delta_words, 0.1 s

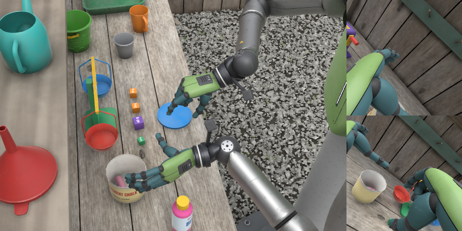R 41 892 794, -39 92 -11, -88 -40 -24, 47, tips 15 4 125, 15 89 125, 6 44 74, -10 40 66, -22 39 60. L -69 894 645, -87 20 45, 46 2 89, 96, tips 15 31 112, 21 -124 112, 4 -124 113, -12 -125 109, -29 -120 89. Camera 1129, 1 75 66, 100 -1 0

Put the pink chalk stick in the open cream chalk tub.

R right 0 close 1t500500500i500500500m500500499r500500500l500500500 L right 27 up 16 near 36 tipnear 1 tipright 3t500500499m500500500r500500500l501500501
